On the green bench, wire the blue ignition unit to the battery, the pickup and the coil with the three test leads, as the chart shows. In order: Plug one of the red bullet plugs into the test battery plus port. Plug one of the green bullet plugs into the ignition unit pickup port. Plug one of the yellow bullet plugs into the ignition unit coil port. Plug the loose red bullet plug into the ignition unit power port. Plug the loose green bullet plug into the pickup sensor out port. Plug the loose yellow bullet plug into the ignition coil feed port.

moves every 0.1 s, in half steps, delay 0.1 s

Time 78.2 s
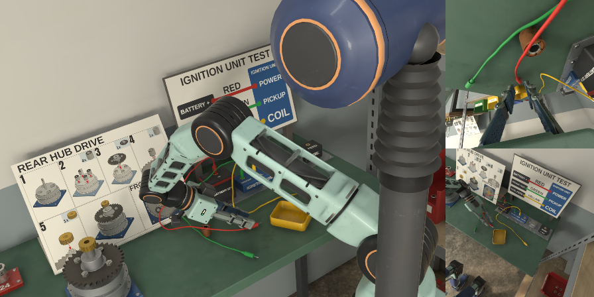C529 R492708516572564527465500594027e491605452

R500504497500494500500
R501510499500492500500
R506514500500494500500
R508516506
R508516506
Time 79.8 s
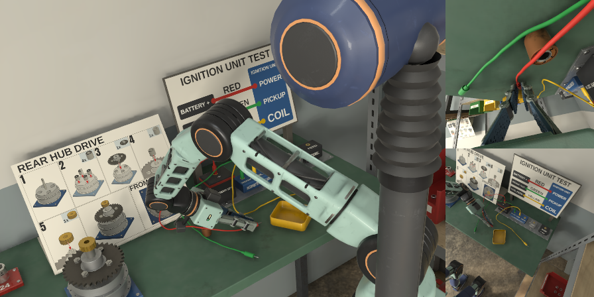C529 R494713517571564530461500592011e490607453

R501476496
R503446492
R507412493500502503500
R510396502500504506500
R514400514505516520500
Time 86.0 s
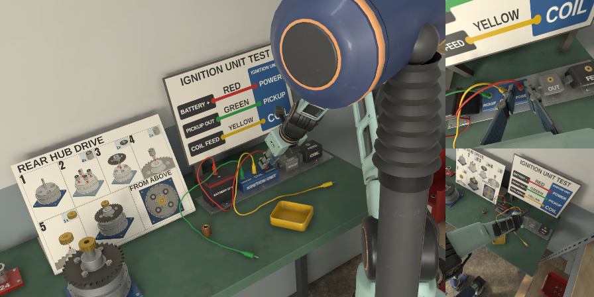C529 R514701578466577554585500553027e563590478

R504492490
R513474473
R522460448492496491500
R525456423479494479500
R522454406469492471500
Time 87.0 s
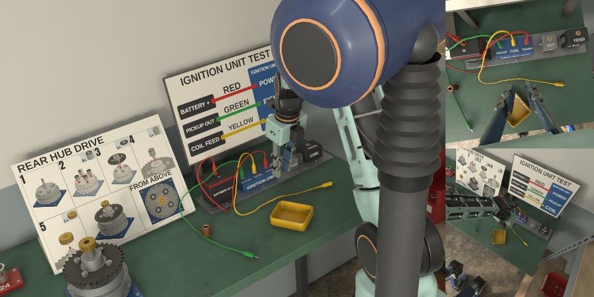C529 R522687542492598520578493563027e544571456

R480500394461490463500
R467506395459490461500
R455512405461490463500
R442520412461490463500
R433526423461490463500
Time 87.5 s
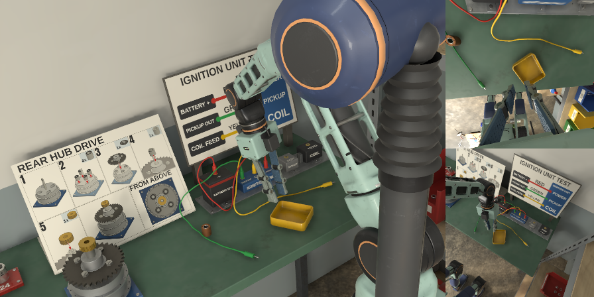C529 R514688514524596487569493572027e530574454

R426532430459490461500
R426538444461490463500
R427546451461490463500
R437552461468490470500
R447556468476492478500
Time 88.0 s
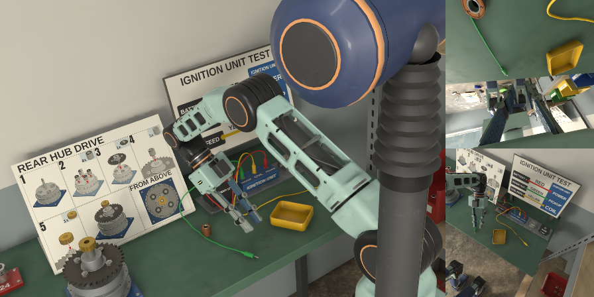C529 R495698498556573460560498580027e506600465

R464550477487496487500
R482540487
R493526496
hold
hold
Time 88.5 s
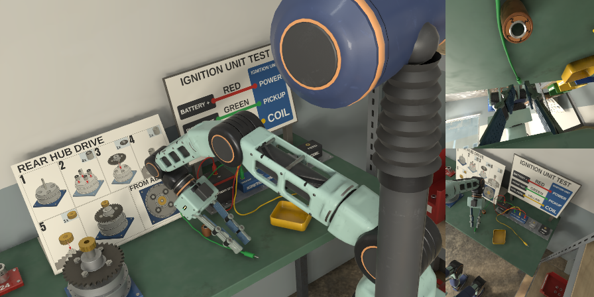C529 R488708494563564456557500582027e496620468

R500500500
hold
hold
R503504497500498500500
R504510493500494500500
R507514493
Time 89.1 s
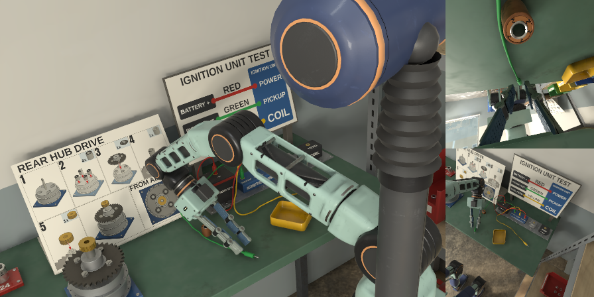C529 R488709494563564457556500583027e496620468

R507516496
R509516497
R507514496
R506510497
R504506499
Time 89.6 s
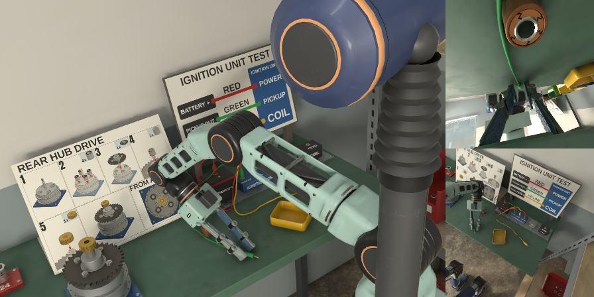C529 R490712493564564458555500583027e496620468

hold
hold
R503504500500500500473
hold
hold
R503502500
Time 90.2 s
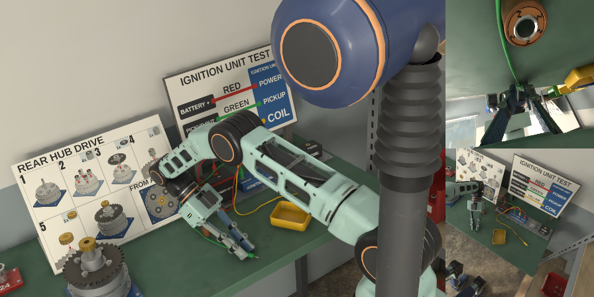C529 R490712493564565458555500583013e496620468

hold
hold
hold
R494474503
R487442507
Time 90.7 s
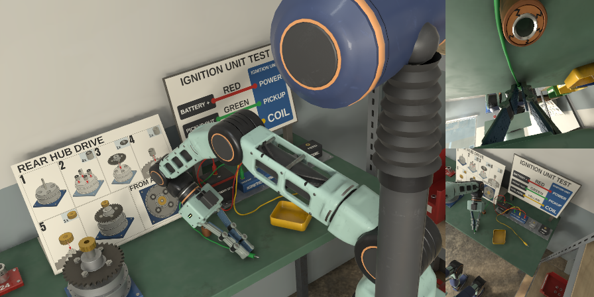C529 R491712493564564458555500583011e496619468

R483410514500500500500
R484392524
R491386539504502504500
R502390551511504511500
R513404562521508521500
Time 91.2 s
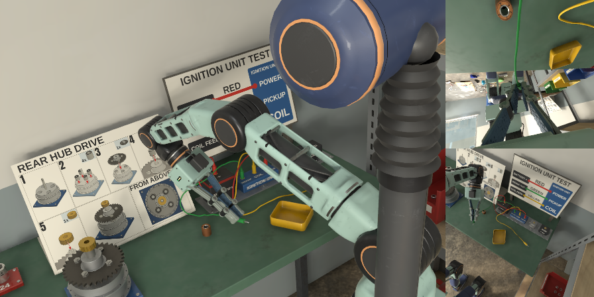C529 R487686500561568460556499583011e499611466

R522420571532510530500
R533438582538510536500
R540456587539510537500
R544476594539512537500
R545494593539512537500
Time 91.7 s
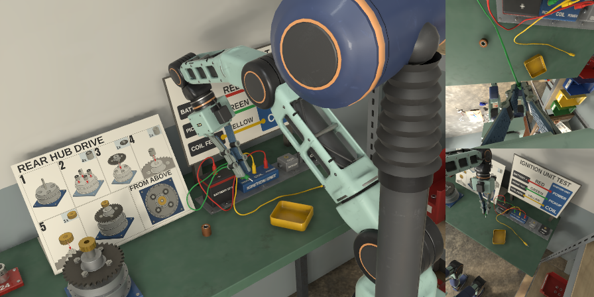C529 R495668521534592480565493576011e515588463

R550510597539510537500
R550522594538510536500
R548534593538510536500
R550542591539510537500
R548546584539510537500
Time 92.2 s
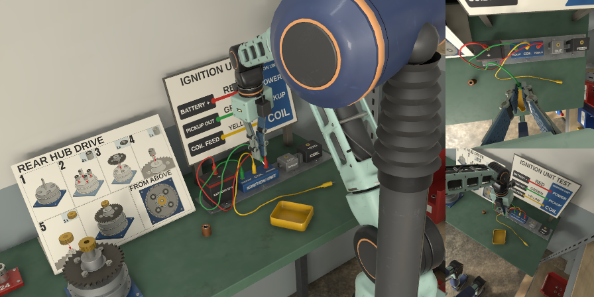C529 R508673547500599512575492566011e534576460

R548548581539512540500
R546550578539512540500
R546552576541512539500
R547552580532510530500e607540550
R550546586524506522500e600560559
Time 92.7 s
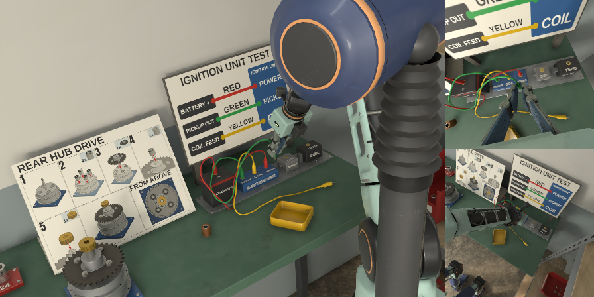C529 R522687568471583547584498555011e555576464

R544538583513502513500
R534528573
R521516553501500501500
R509510533
R505504517
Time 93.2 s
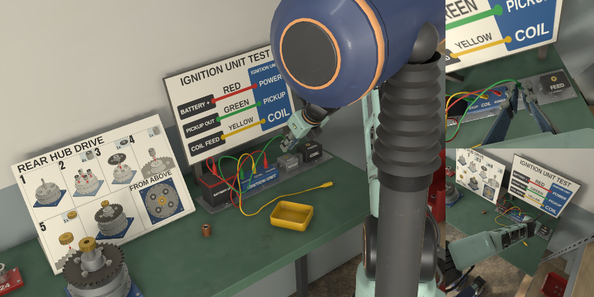C529 R531694587466577554585501553011e569590477

hold
hold
hold
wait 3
R500506500
R500514500
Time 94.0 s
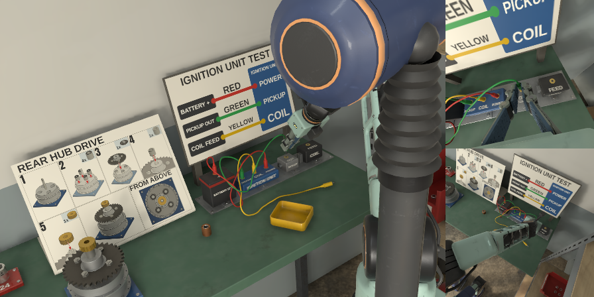C529 R532694588466577554585500553011e569592478

R500516500
R499514499
R499514499
R499514499
hold
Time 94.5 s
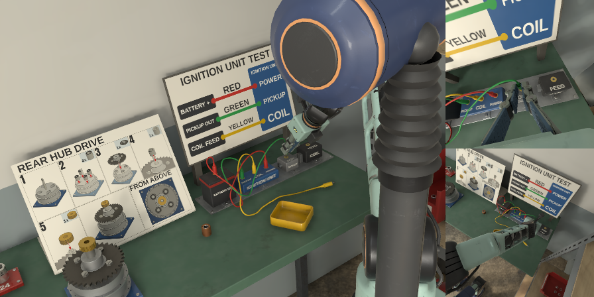C529 R531698588466577554585500553011e569593480

hold
hold
R499512499497500500500
R499518499
R500522497496498499500
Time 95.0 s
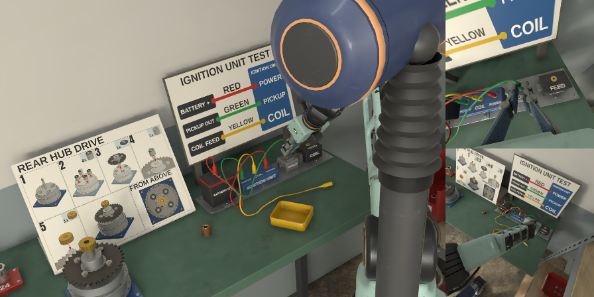C529 R531699588466577554585500553011e570594480

R499522496
R499526496
R499528496494500500500
R499530496493500498500
R497524494
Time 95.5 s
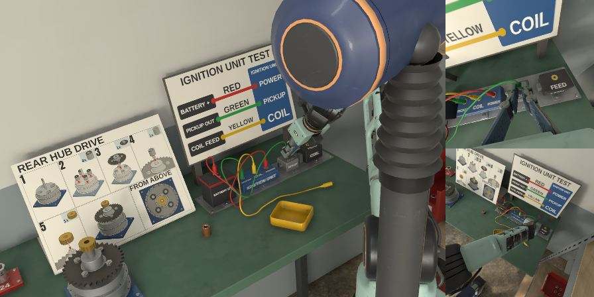C529 R531701588465577554585501553011e571595481

R499524493
hold
hold
R499514496
R499506499497500500500
R499500499500500500500
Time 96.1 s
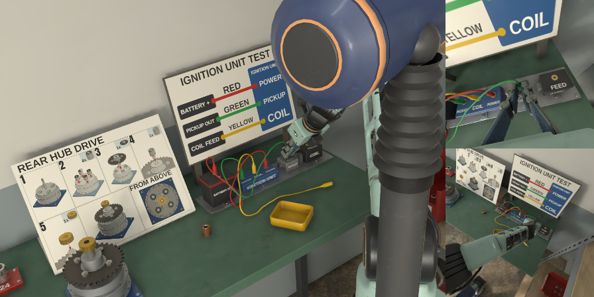C529 R531701588466577554585500553011e570595481

R500496500
R500494500
hold
hold
R500498500
hold
